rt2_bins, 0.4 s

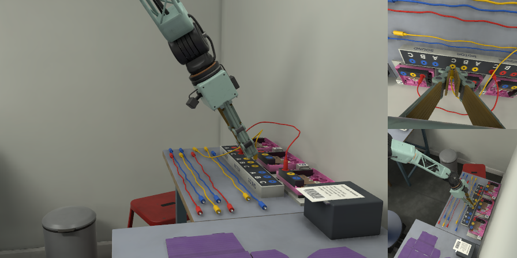R 913 403 84, 51 0 -86, 1 100 0, 10. Base. Camera 550 -659 385, 19 96 -21, 98 -19 0

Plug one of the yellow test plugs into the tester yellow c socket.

0 128 128 113 128 128 128 255 128 128 128
